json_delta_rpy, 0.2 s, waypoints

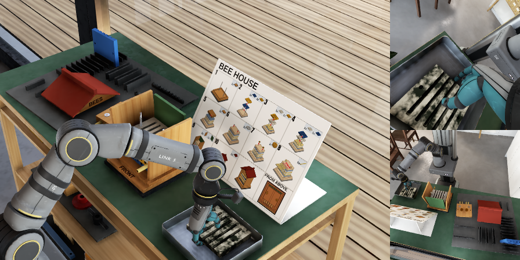R 484 -175 31, 45 -1 -89, -89 1 -45, 32, tips 13 11 104, 13 74 104, 5 36 62. Base. Camera -199 -931 1131, 51 61 -60, 77 -64 1

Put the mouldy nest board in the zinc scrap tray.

{"arm": {"position": {"x": -7.9, "y": 0.1, "z": -0.3}, "rotation": {"roll": 0.3, "pitch": 1.0, "yaw": 0.0}, "grip": 0.40, "thumb": {"thumb_x": 0.2, "thumb_y": -0.7, "thumb_z": 0.0}, "index": {"index_x": 0.0, "index_y": -1.0, "index_z": 1.0}, "middle": {"middle_x": 0.0, "middle_y": 0.0, "middle_z": 0.1}}, "base": {"forward": 0.0, "left": -0.1, "turn_left": 0.0}}
